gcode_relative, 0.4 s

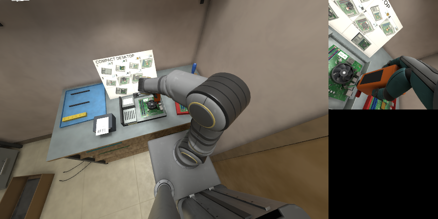R 423 71 216, -4 -18 -98, 95 -31 2, 37, tips 10 14 104, 19 62 105, 4 65 105. Base. Camera 3 141 744, 48 -14 -86, -28 -96 0

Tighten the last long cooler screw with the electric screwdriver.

G91 G1 X1.2 Y-0.2 Z13.7 A0.4 B-0.1 C6.9 S22.0
